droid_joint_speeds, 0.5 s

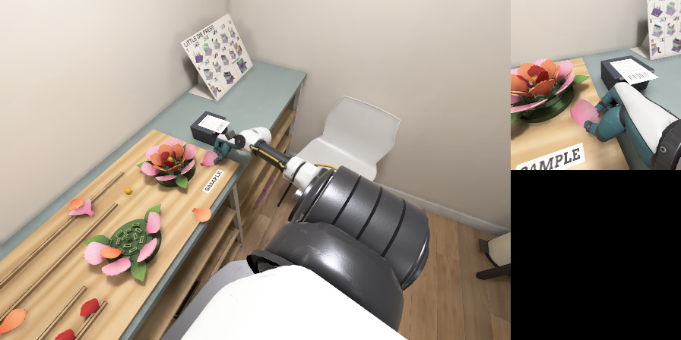R joints 4 40 82 68 -37 16, 506 -417 35, 30 57 -76, 92 -40 7, 4, tips 19 24 124, 18 42 122, 7 44 65, -9 40 58, -21 40 53. Torso joints 446. Base. Head -53 53. Camera 35 -65 691, 36 -48 -80, -80 -60 0

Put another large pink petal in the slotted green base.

[-0.02, 0.03, 0.06, -0.03, -0.01, 0.08, 1.00, 0.002, 0.014, -0.002, 0.001, -0.009, -0.003, 0.000, 0.002, -0.002, -0.001, 0.005, -0.004, -0.001, 0.002, -0.002, 0.000, 0.000, 0.000, 0.000, 0.00, 0.00]
